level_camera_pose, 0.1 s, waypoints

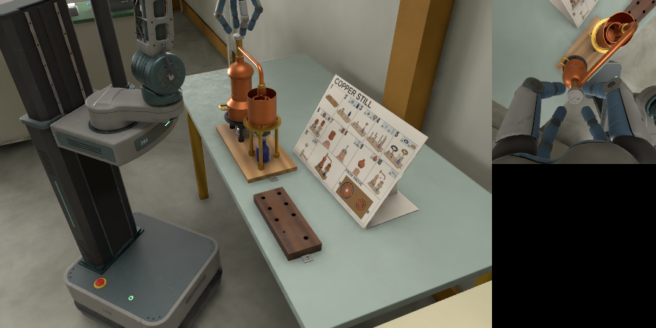R -38 410 1253, 0 100 1, -96 1 -29, 48, tips 0 -33 157, 34 0 158, 0 33 157, -34 0 158. Base. Camera 1534, -3 60 80, 100 4 0
R491603563500600501404501471048t500500500i500500500m500500500r500500500 B500500500

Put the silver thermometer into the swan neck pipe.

R490599564504600505404505471048
